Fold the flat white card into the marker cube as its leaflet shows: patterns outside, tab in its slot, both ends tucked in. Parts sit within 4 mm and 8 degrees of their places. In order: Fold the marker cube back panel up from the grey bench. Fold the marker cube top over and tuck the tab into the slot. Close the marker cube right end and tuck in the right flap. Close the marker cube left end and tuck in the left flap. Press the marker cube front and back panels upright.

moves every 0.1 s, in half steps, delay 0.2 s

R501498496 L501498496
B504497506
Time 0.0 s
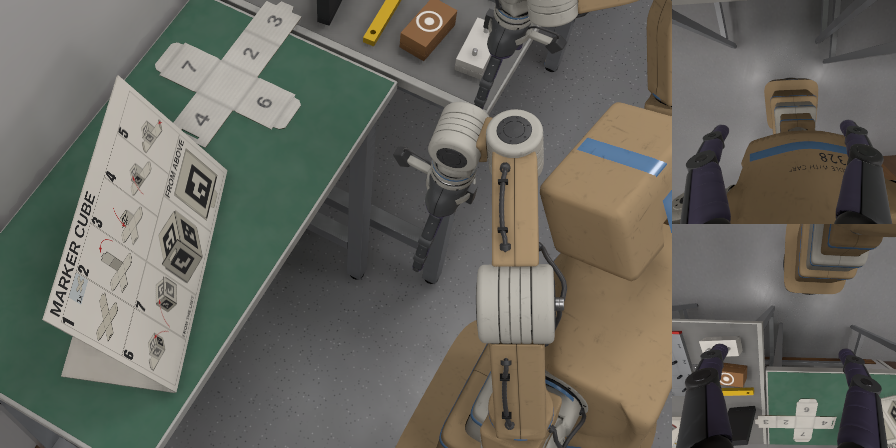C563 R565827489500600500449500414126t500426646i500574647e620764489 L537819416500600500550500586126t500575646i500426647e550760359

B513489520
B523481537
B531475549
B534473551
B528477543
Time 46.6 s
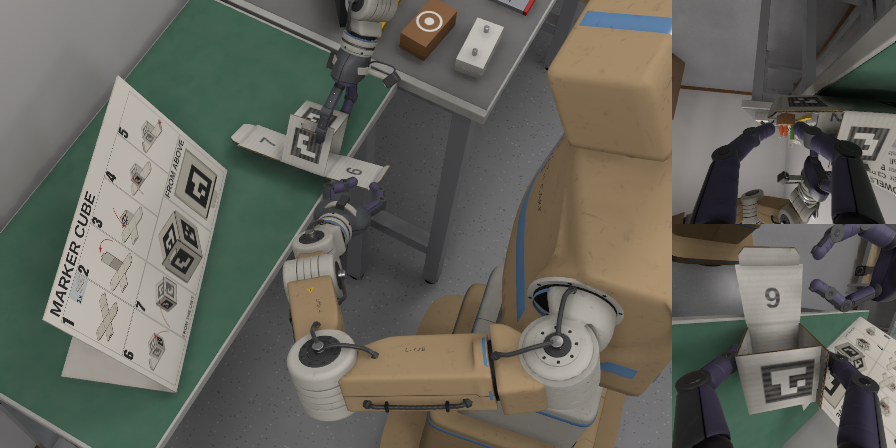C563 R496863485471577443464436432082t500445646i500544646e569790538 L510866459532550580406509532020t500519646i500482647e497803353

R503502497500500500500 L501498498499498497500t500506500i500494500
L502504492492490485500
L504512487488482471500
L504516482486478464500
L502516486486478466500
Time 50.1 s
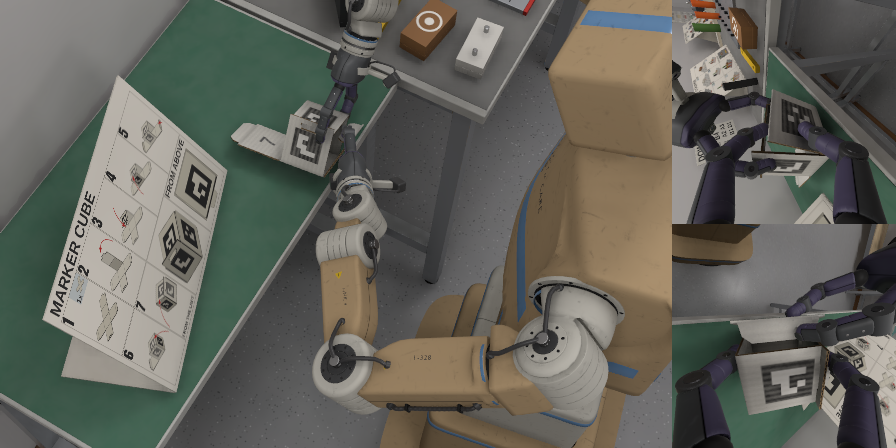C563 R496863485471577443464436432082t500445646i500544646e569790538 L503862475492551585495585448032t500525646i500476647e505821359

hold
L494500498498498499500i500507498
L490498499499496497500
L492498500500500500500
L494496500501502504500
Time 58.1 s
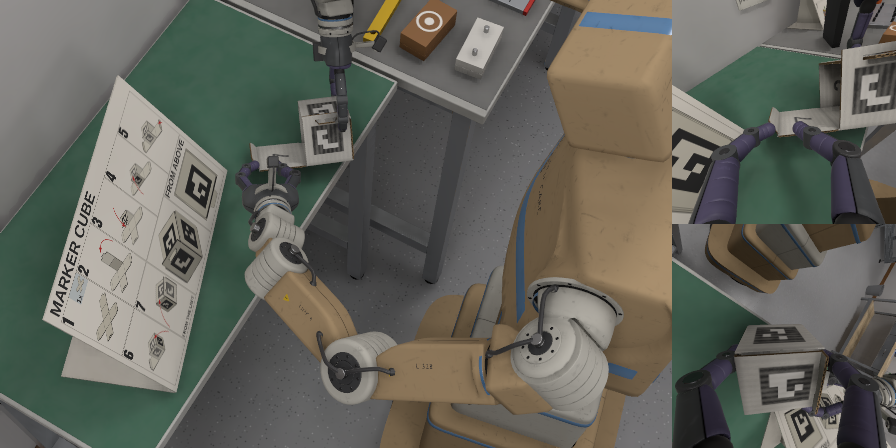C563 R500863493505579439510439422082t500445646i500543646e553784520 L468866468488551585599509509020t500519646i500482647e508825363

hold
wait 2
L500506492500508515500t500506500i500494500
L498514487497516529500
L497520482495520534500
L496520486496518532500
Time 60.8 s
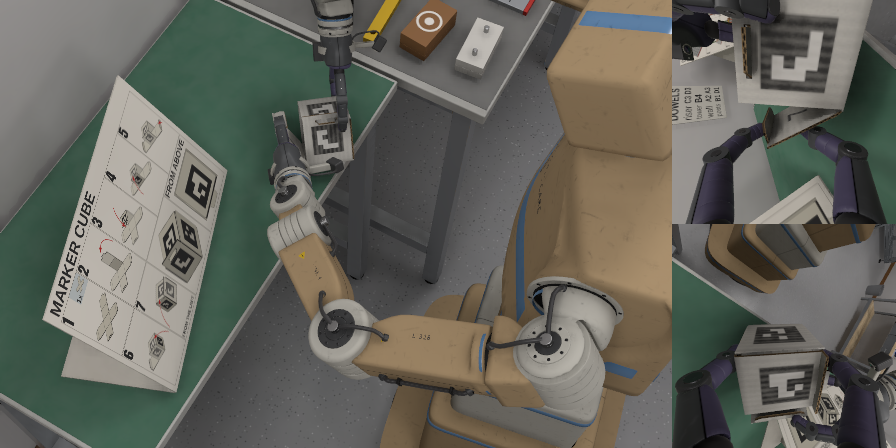C563 R500863493505579439510439422082t500445646i500543646e553784520 L477864481487550586514586452036t500525646i500472647e504815369

L513496500497510516500i500508498
Li500508498
Li500508498
Li500509498
L501500496
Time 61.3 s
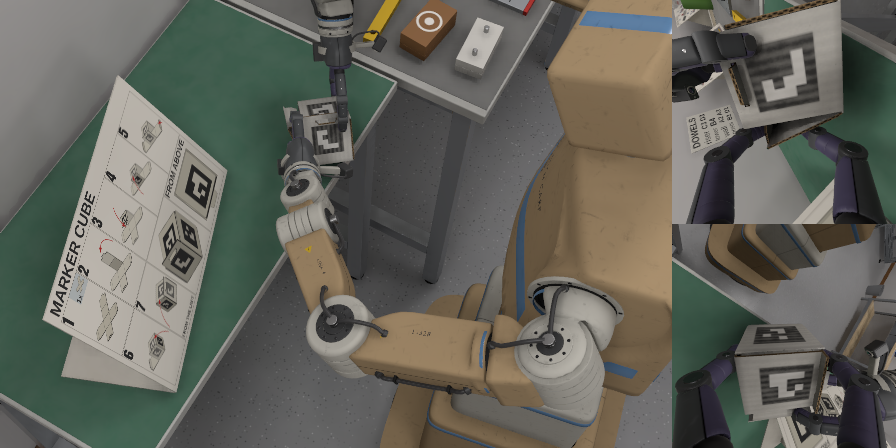C563 R500863493505579439510439422082t500445646i500543646e552784520 L480862482487550586492585449035t500525646i500474647e503813369

Lt500500499
L507500498499500502500
L513498498501502504500
L513498500499500502500i500508498
L508496500499498496500t500499500
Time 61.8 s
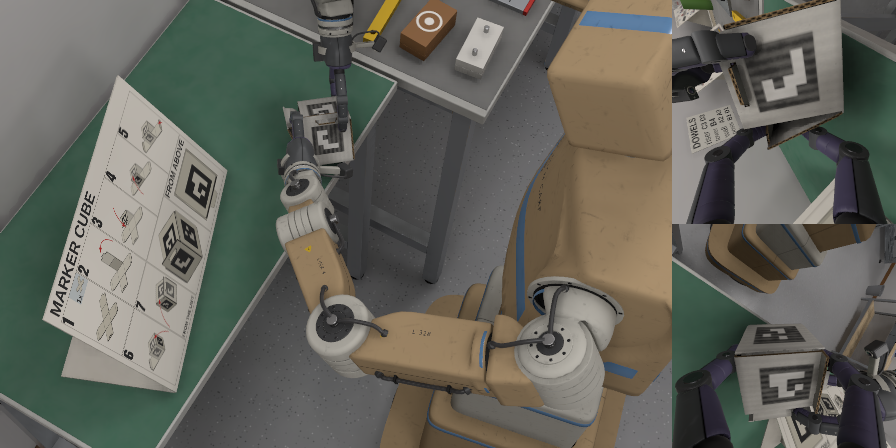C563 R500863493505579439510439421082t500445646i500543646e553784520 L480862483487550586491585449034t500526646i500475647e503813369

L508492502500496492500i500506499
L507488504502496492500t500496499i500508498
L506482508502496492500t500492498i500512497
L503476511t500490497i500513496
L502470513502496492500
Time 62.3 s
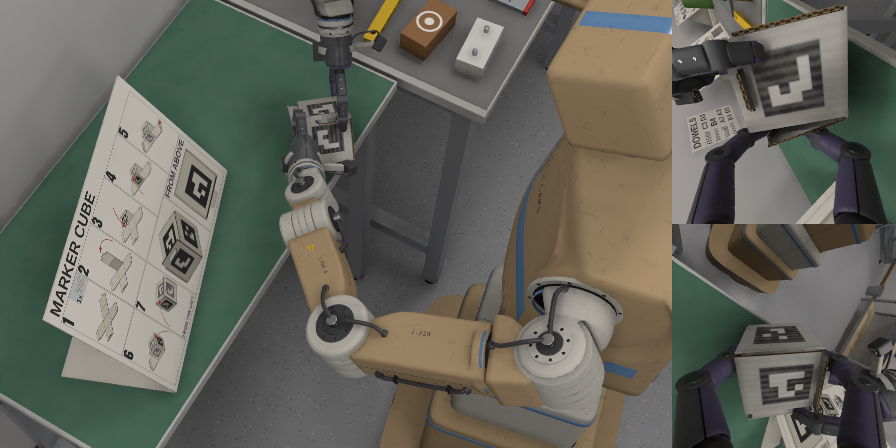C563 R500863493505579439510439422082t500445646i500543646e553784520 L481861483487550586493586449036t500528646i500475647e503813370

L503470511500496492500t500494499i500505499
L508478509t500504502i500489503
L513488504501498496500t500505502
L518494502t500505502
L518496502t500503501
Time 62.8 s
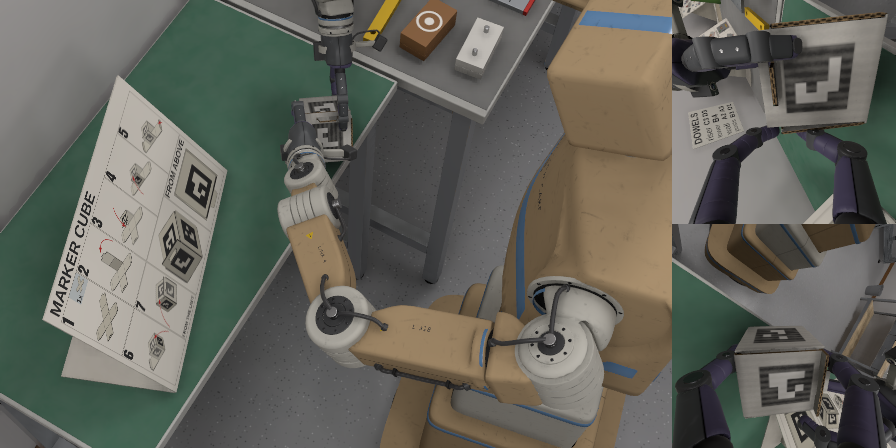C563 R501863493505579439510438422082t500445646i500543646e553784520 L481856486487551585498586449019t500522645i500486644e503810372

L520496502
L522498505
Lt500499500
hold
Lt500498500
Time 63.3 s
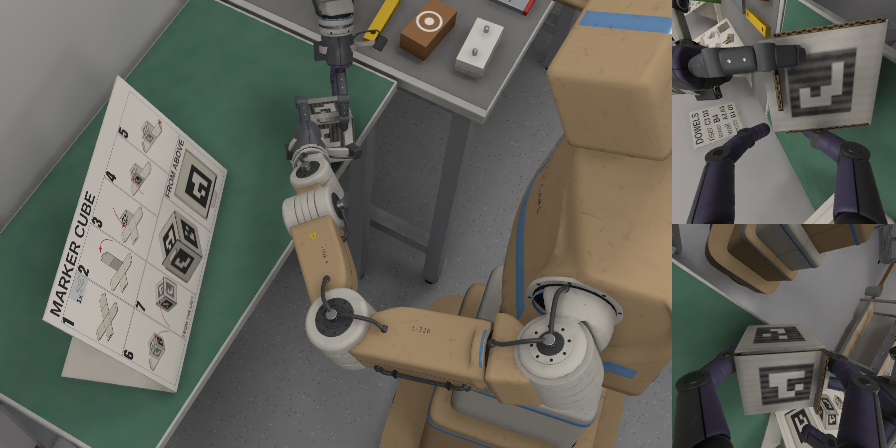C563 R501863493505579439510438422082t500445646i500543646e553784520 L483856486486550585498586449035t500528647i500476646e503811372

Lt500497500
L513496504
L496496501t500497499
L480494496t500497499
L478488483t500496499
R502498494 L486480466t500498500
R500494492504504499500 L493470450t500500501e480484450
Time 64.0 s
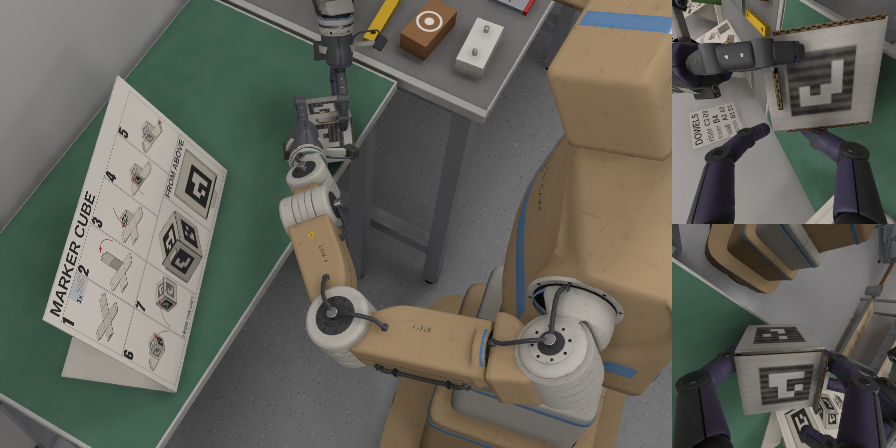C563 R500863493505579439510438422082t500445646i500543646e553784520 L482856486488550586498586449033t500526646i500476646e503811372

R495488488508508500500 L494466439t500501500
R491488481518514502500 L498468432500500500500
R489488476525518501500 L503468430
R489490476525518501500 L506472428
R490494480521514500500 L505474430
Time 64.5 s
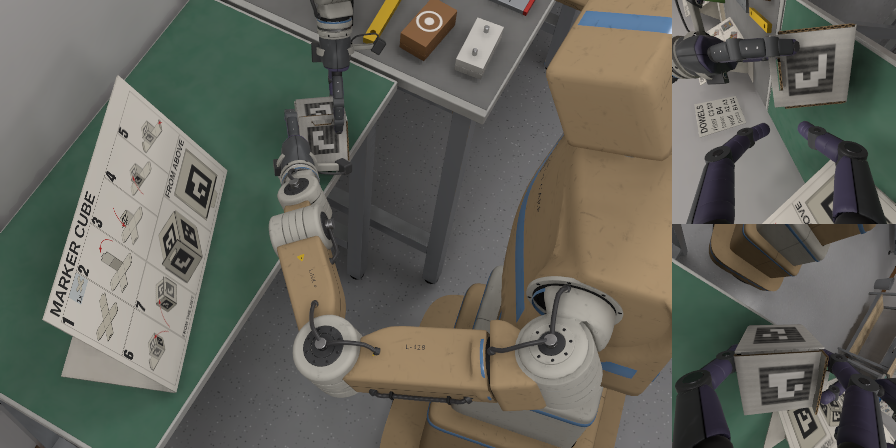C563 R499862491501583444505444417082t500445646i500543646e553781521 L479850474487550586499586449032t500524646i500476646e499807359

R491498482518512502500 L508480429
R490498484518512502500 L508484427
R492500485519512500500 L508484429
R490502484517512499500 L508486429e508484435
R488504484517512499500 L509488440
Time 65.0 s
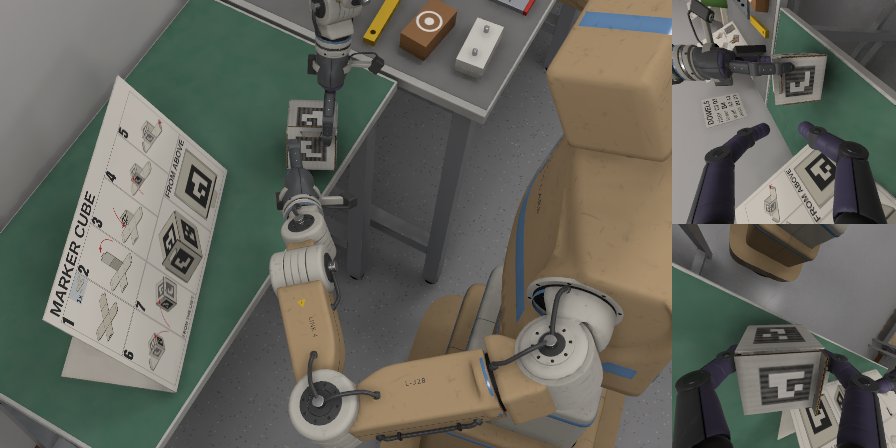C563 R495862487494592461494461408081t500445646i500543646e553778520 L481844455486550586499586449032t500525646i500476646e498806340

R488504486518512497500 L508490456
R484506484522514496500 L505494478
R482510484522514496500 L502496492
R485512487520512498500
R492510491513508500500
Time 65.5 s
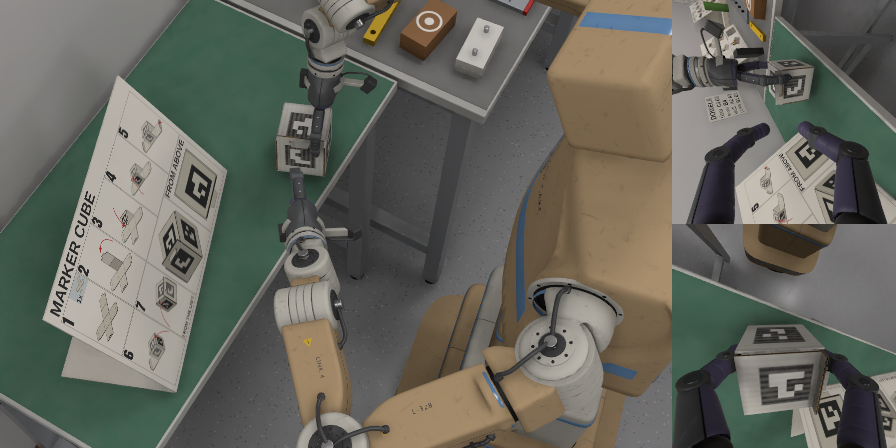C563 R491864483493597478483477404081t500445646i500543646e548777510 L482842442487550586499586450032t500525646i500476646e500803327

R499506497506504500500
R504504501
hold
hold
hold
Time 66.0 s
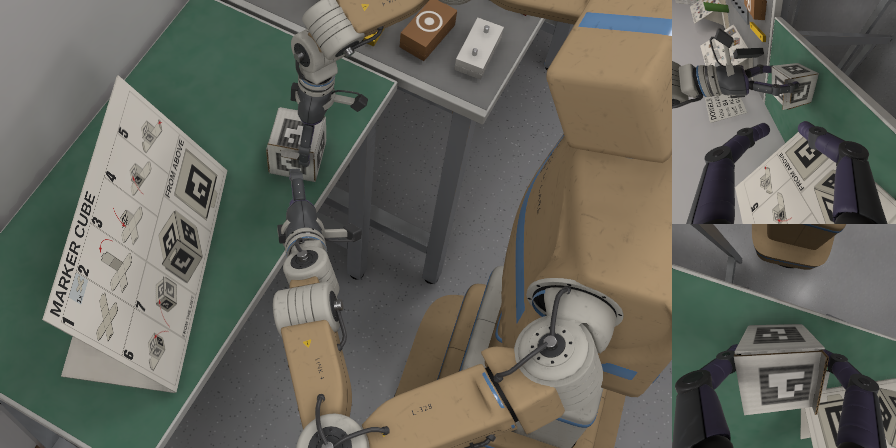C563 R488866482493599488476487404081t500445646i500543646e545778501 L482842442487550586499586450032t500525646i500476646e500803327

Rt500519500i500469494
R504498501t500507501i500489500
R504496501t500499500i500501500
R506494502t500497500i500503500 L504498501
R506492500t500495500i500505500
R507484498t500487499i500520500
R509462499t500486500i500524500
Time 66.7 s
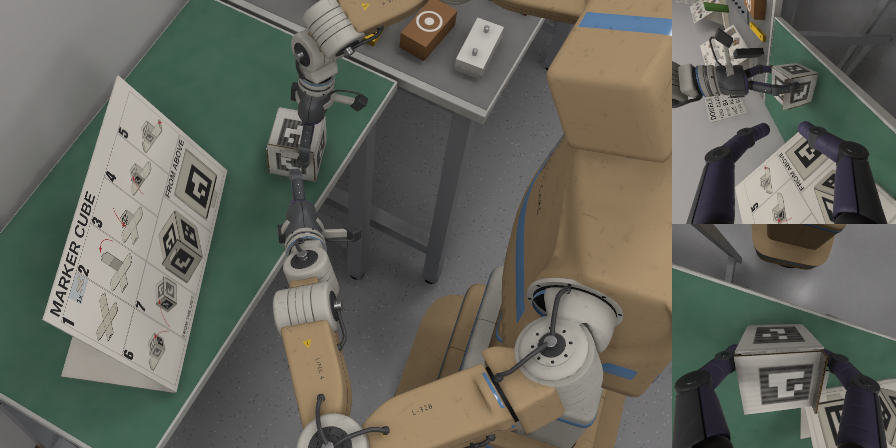C563 R488866482493599488476487404085t500443646i500545646e545778501 L482842442487550586500586449032t500525646i500476646e500803327

R511438497t500494500i500518500
R514414496t500499500e510444503
R519404493i500501500e513436500
R526404489t500501500
R532418485
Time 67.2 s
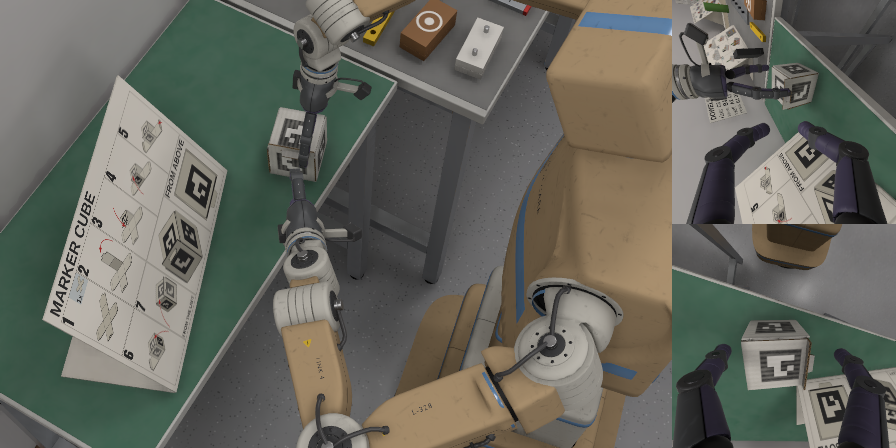C563 R489854481492599488476487404121t500431646i500568647e546770504 L482842442487550586499586450032t500525646i500476646e500803327

R530440486
R525462487
R517480493e505484497
hold
hold
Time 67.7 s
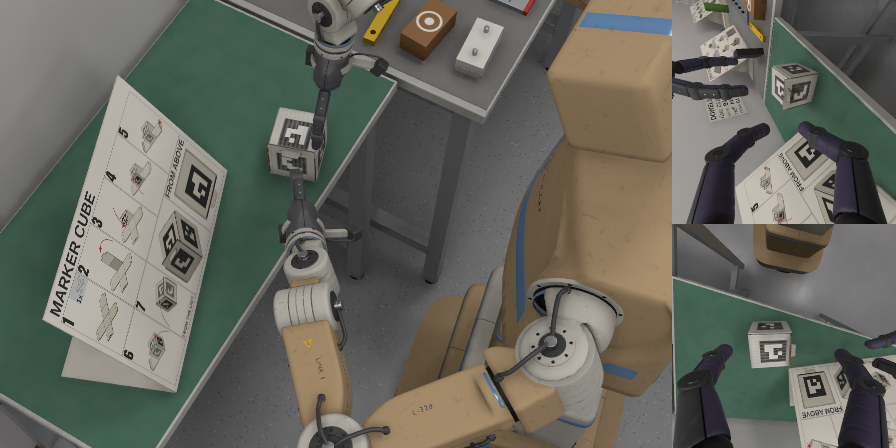C563 R495837478492599488476487404120t500431646i500568647e551758506 L482842442487550586499586450032t500525646i500476646e500803327

hold
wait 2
R506498502
R508500502
hold
R504498501
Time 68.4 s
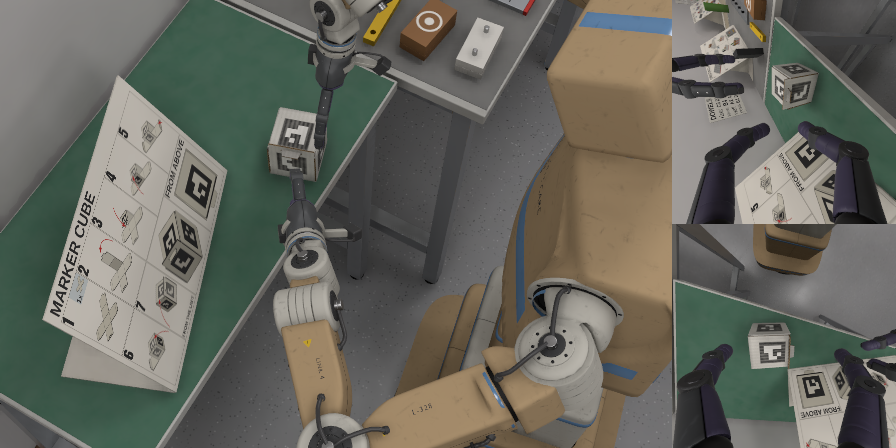C563 R496835477493599488476487404120t500431646i500568647e551756506 L482842442487550586499586449032t500525646i500476646e500803327

hold
hold
hold
hold
hold
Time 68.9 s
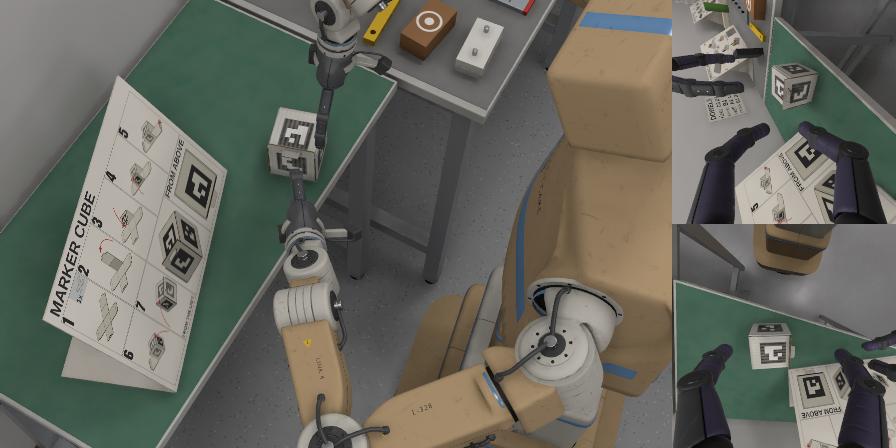C563 R496835478493599488476487404120t500431646i500568647e551756507 L482842442487550586499586449032t500525646i500476646e500803327

hold
hold
hold
hold
hold
